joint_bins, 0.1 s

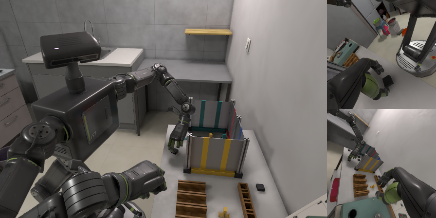R joints 65 66 -35 105 119 -74 -31, 434 -225 337, 12 32 -94, 33 88 34, 17, tips 15 31 124, 24 63 125, 6 63 125, -10 40 66, -21 40 59. L joints 90 76 -116 108 124 -56 -89, 331 290 40, 0 -1 -100, 18 98 -1, 48, tips 15 -15 124, 23 -78 125, 6 -78 125, -10 -40 66, -21 -39 59. Torso joints 395. Base. Camera 605 -554 793, -33 80 -50, 93 37 0

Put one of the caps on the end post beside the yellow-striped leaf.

128 128 128 128 128 128 128 47 128 128 128 128 128 128 128 128 128 128 128 128 128 128 128 128 128 128 128 128 129 128 126 128 128 128 128 128 128 128 128 128 128 128 128 128 128 128 128 128 128 128
